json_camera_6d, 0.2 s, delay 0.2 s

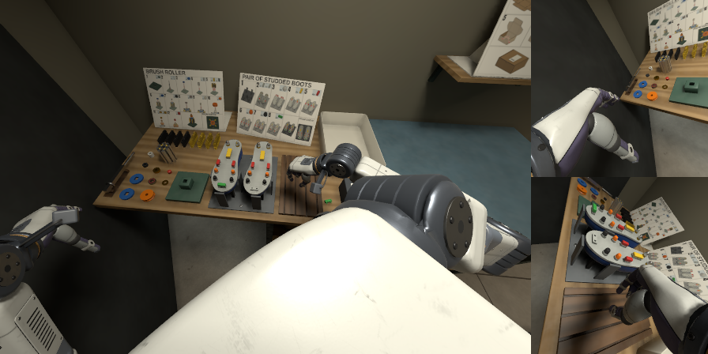R 116 17 658, 2 53 85, -79 -51 33, 14, tips 15 27 125, 15 67 126, 6 44 74, -10 40 67, -22 39 60. L -437 125 425, -4 41 91, 69 67 -27, 96, tips 15 12 123, 21 -106 124, 4 -106 125, -13 -107 122, -28 -104 102. Base. Head -40 54. Camera 671, 0 -58 -81
{"right": {"position": [0.116, 0.017, 0.658], "rotation": [-0.613, 0.675, -0.410, -0.790, -0.514, 0.335], "gripper": 0.014, "thumb": [0.015, 0.027, 0.125], "index": [0.015, 0.067, 0.126], "middle": [0.006, 0.044, 0.074], "ring": [-0.010, 0.040, 0.067], "little": [-0.022, 0.039, 0.060]}, "left": {"position": [-0.437, 0.125, 0.425], "rotation": [0.723, -0.617, 0.309, 0.689, 0.674, -0.267], "gripper": 0.096, "thumb": [0.015, 0.012, 0.123], "index": [0.021, -0.106, 0.124], "middle": [0.004, -0.106, 0.125], "ring": [-0.013, -0.107, 0.122], "little": [-0.028, -0.104, 0.102]}, "base": [0.000, 0.000, 0.000], "head": [-0.690, 0.948]}

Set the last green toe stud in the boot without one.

{"right": {"position": [0.223, 0.052, 0.695], "rotation": [-0.884, 0.443, -0.149, -0.452, -0.729, 0.515], "gripper": 0.014, "thumb": [0.015, 0.026, 0.125], "index": [0.015, 0.068, 0.126], "middle": [0.006, 0.044, 0.074], "ring": [-0.010, 0.040, 0.067], "little": [-0.022, 0.039, 0.060]}, "left": {"position": [-0.437, 0.125, 0.425], "rotation": [0.723, -0.617, 0.311, 0.689, 0.673, -0.268], "gripper": 0.096, "thumb": [0.015, 0.012, 0.123], "index": [0.021, -0.106, 0.124], "middle": [0.004, -0.106, 0.125], "ring": [-0.013, -0.107, 0.122], "little": [-0.028, -0.104, 0.102]}, "base": [0.000, 0.000, 0.000], "head": [-0.689, 0.948]}
